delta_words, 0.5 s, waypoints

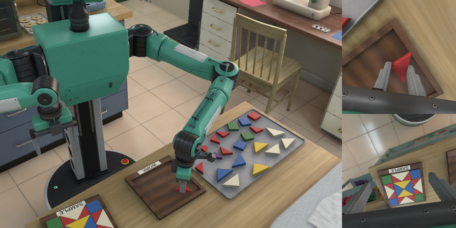R -335 811 855, 0 100 0, 86 0 50, 110. L 81 1023 881, 0 100 0, -13 0 -99, 30. Base. Camera 1853, 2 62 79, 100 -4 0

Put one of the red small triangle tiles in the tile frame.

R right 0 L down 14 away 6 close 6 B500500500
